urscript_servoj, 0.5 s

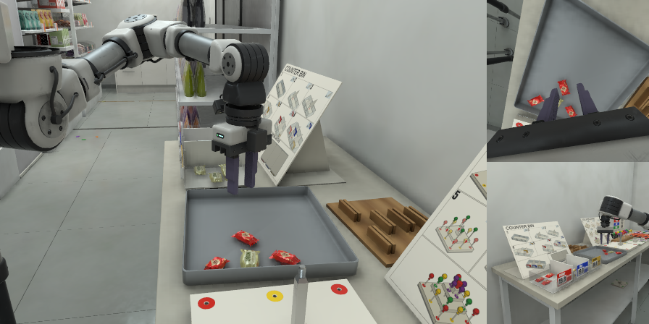R joints -48 108 83 129 72 85 -10, 582 -114 957, -1 1 -100, 95 33 0, 35. Torso joints 614. Base. Camera 275 -707 1247, 44 83 -35, 89 -46 2
servoj([-0.8446, 1.8792, 1.4517, 2.2554, 1.2531, 1.4801, -0.1736])
rq_move(173)
set_torso([0.614])
set_base([0.000, 0.000, 0.0000])

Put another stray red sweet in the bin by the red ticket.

servoj([-0.7050, 1.8436, 1.5976, 2.2681, 1.3691, 1.3848, -0.3433])
